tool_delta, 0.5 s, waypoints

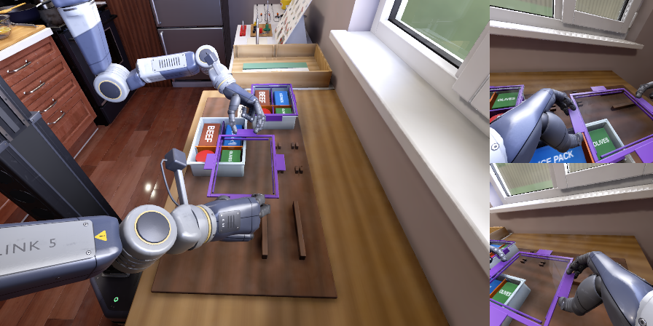R -17 408 287, 3 71 70, 100 0 -4, 45, tips 15 14 125, 24 74 126, 6 73 125, -10 43 56, -22 41 51. L -9 409 541, -3 71 -70, -100 0 3, 44, tips 15 -17 124, 25 -76 126, 6 -74 125, -10 -43 56, -22 -42 51. Base. Camera 513, -2 71 70, 100 3 0

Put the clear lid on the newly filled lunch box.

R563443563500500500485t500512499i499493499m500495498r500500500l501499501 L437555439499501500485t501489498i499506499m501506499r500500500l501501501 B500500500
